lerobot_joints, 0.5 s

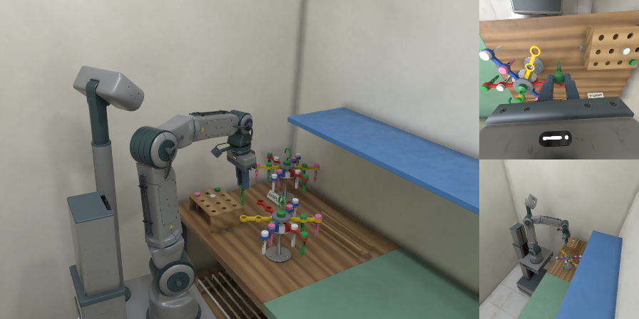R joints 3 -10 28 108 3 74 19, 375 169 242, 11 2 -99, -10 100 1, 20. Torso joints 376. Base. Camera -287 -1035 934, 43 81 -40, 89 -46 3
{"j1.pos": 3.4, "j2.pos": -9.7, "j3.pos": 28.4, "j4.pos": 108.4, "j5.pos": 3.0, "j6.pos": 73.7, "j7.pos": 18.7, "grip.pos": 19, "t1.pos": 376.3, "forward.pos": 0.0, "left.pos": 0.0, "turn_left.pos": 0.0}

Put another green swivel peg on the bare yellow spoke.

{"j1.pos": 7.2, "j2.pos": -11.1, "j3.pos": 19.4, "j4.pos": 109.1, "j5.pos": 3.0, "j6.pos": 74.9, "j7.pos": 6.0, "grip.pos": 0, "t1.pos": 376.2, "forward.pos": 0.0, "left.pos": 0.0, "turn_left.pos": 0.0}
